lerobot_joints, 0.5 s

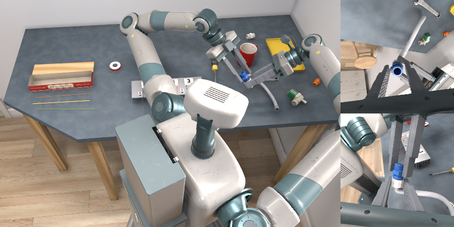R joints 108 -6 -95 68 -20 86 -60, 415 229 956, -72 29 -63, 59 73 -34, 32. L joints 140 85 -102 139 -58 64 -19, 401 253 981, 37 -62 -69, 93 29 24, 42. Torso joints 461. Base. Camera -238 -345 1833, 28 53 -80, 89 -46 0
{"right_j1.pos": 108.3, "right_j2.pos": -6.1, "right_j3.pos": -94.6, "right_j4.pos": 68.0, "right_j5.pos": -20.3, "right_j6.pos": 86.4, "right_j7.pos": -59.7, "right_grip.pos": 25, "left_j1.pos": 139.7, "left_j2.pos": 84.8, "left_j3.pos": -101.7, "left_j4.pos": 138.7, "left_j5.pos": -57.9, "left_j6.pos": 64.1, "left_j7.pos": -18.9, "left_grip.pos": 33, "t1.pos": 461.3, "forward.pos": 0.0, "left.pos": 0.0, "turn_left.pos": 0.0}

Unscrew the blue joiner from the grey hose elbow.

{"right_j1.pos": 108.2, "right_j2.pos": -6.1, "right_j3.pos": -94.6, "right_j4.pos": 68.1, "right_j5.pos": -20.4, "right_j6.pos": 86.3, "right_j7.pos": -59.8, "right_grip.pos": 0, "left_j1.pos": 141.1, "left_j2.pos": 85.3, "left_j3.pos": -103.6, "left_j4.pos": 138.9, "left_j5.pos": -57.8, "left_j6.pos": 63.4, "left_j7.pos": -87.2, "left_grip.pos": 33, "t1.pos": 462.5, "forward.pos": 0.0, "left.pos": 0.0, "turn_left.pos": 0.0}
